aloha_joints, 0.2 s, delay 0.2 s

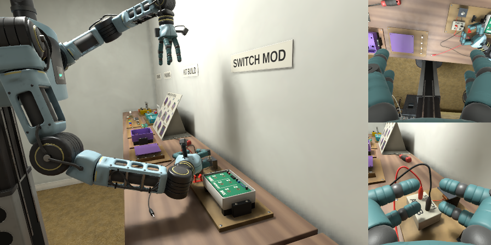R joints 5 7 14 68 99 -71 -23, 524 -186 85, 59 81 -4, 80 -58 12, 23, tips 19 -19 109, 19 19 109, -19 20 109, -19 -20 109. L joints 119 2 -102 55 -60 98 -38, 519 -4 436, 0 0 -100, 0 -100 0, 112, tips 19 66 131, 19 -66 131, -19 -66 131, -19 66 131. Torso joints 826. Base. Camera 235 -852 361, 35 91 -21, 92 -37 -7
[2.079, 0.032, -1.787, 0.960, -1.046, 1.709, -0.661, 1.00, 0.019, 0.066, 0.131, 0.019, -0.066, 0.131, -0.019, -0.066, 0.131, -0.019, 0.066, 0.131, 0.081, 0.129, 0.250, 1.180, 1.736, -1.231, -0.403, 0.20, 0.019, -0.019, 0.109, 0.019, 0.019, 0.109, -0.019, 0.020, 0.109, -0.019, -0.020, 0.109, 0.826, 0.000, 0.000, 0.000]

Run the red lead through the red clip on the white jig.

[2.078, 0.031, -1.787, 0.958, -1.046, 1.710, -0.663, 1.00, 0.019, 0.066, 0.131, 0.019, -0.066, 0.131, -0.019, -0.066, 0.131, -0.019, 0.066, 0.131, -0.022, 0.184, 0.310, 1.339, 1.772, -1.284, -0.312, 0.20, 0.019, -0.019, 0.109, 0.019, 0.019, 0.109, -0.019, 0.020, 0.109, -0.019, -0.020, 0.109, 0.826, 0.000, 0.000, 0.000]
